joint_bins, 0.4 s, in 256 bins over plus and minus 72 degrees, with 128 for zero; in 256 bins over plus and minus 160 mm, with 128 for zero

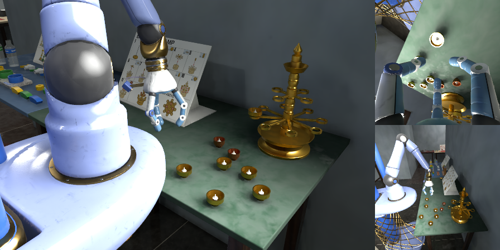R joints -54 29 -35 130 12 35 5, 360 84 117, -7 -21 -97, 99 10 -10, 55, tips 0 -35 146, 31 18 146, -31 18 147. Torso joints 588. Base. Camera -232 -447 500, 71 54 -44, 61 -80 0

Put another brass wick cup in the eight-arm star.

128 136 136 133 138 117 134 100 128 128 128 128 128 128 128 128 128 128 128 128 128
